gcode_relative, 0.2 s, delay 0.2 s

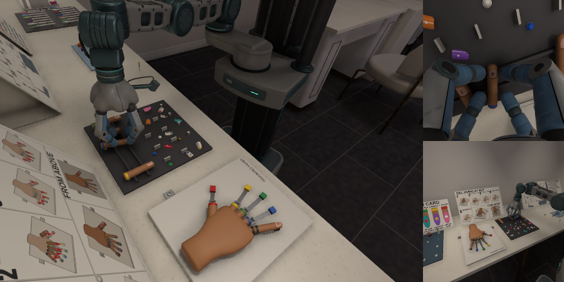R 615 -67 48, 11 9 -99, 97 22 13, 38, tips 0 -28 157, 28 0 157, 0 28 157, -29 0 157. Base. Camera 860 379 510, -60 -38 -70, -61 79 9

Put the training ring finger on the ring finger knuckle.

G91 G1 X0.0 Y0.1 Z-1.6
